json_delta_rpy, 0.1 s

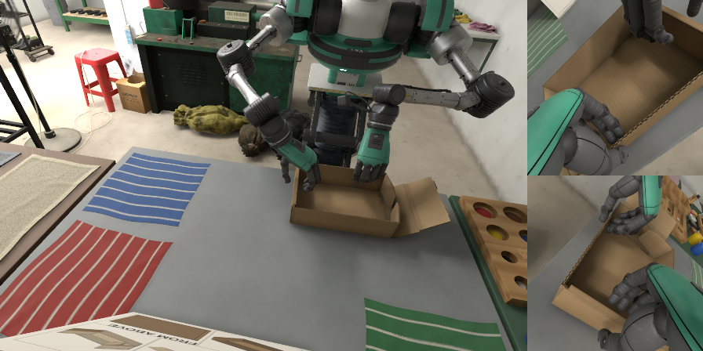R 572 -123 859, 0 -2 -100, -3 100 -2, 32, tips 15 23 124, 21 70 125, 4 70 125, -12 70 122, -27 72 109. L 497 37 852, -20 0 -98, -98 8 20, 8, tips 14 -34 124, 19 -57 125, 5 -56 125, -12 -53 121, -28 -54 109. Base. Camera 1157 -123 1357, -75 -12 -65, -19 98 5

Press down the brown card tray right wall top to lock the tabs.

{"right": {"position": {"x": 0.1, "y": 0.8, "z": 5.0}, "rotation": {"roll": -0.3, "pitch": -0.1, "yaw": 0.3}, "grip": 0.33}, "left": {"position": {"x": 0.7, "y": 4.1, "z": 11.0}, "rotation": {"roll": 0.0, "pitch": -1.8, "yaw": -1.5}, "grip": 0.38, "thumb": {"thumb_x": 0.0, "thumb_y": 5.5, "thumb_z": 1.0}, "index": {"index_x": 0.0, "index_y": -5.1, "index_z": 0.9}, "middle": {"middle_x": -1.2, "middle_y": -6.2, "middle_z": 1.0}, "ring": {"ring_x": 0.0, "ring_y": -5.5, "ring_z": -0.1}, "little": {"little_x": 0.0, "little_y": -5.4, "little_z": 0.0}}}
